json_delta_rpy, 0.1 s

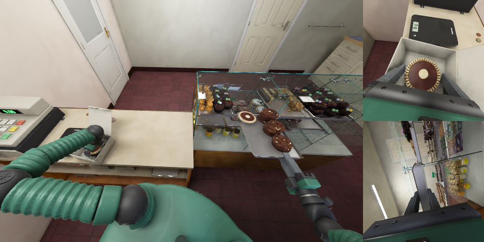R 504 -319 1155, 92 38 -12, -11 -5 -99, 25. L 189 690 998, -12 54 -83, 98 21 0, 110. Base. Head 25 52. Camera 102 31 1712, 56 26 -79, 42 -91 0

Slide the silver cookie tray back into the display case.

{"right": {"grip": 0.00}, "left": {"position": {"x": -0.2, "y": 0.1, "z": 7.7}}}
